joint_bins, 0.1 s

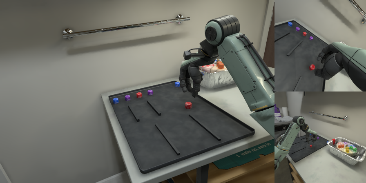R joints -31 11 127 -10 -102 11, 513 246 84, 0 0 -100, 96 26 0, 33, tips 19 30 148, 31 82 150, 8 82 150, -13 48 80. Torso joints 562. Camera -122 405 386, 91 7 -41, 3 -99 -10

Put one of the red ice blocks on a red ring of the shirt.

127 126 125 127 132 130 73 128 128 128 128 128 128 128 128 128 128 128 128 128
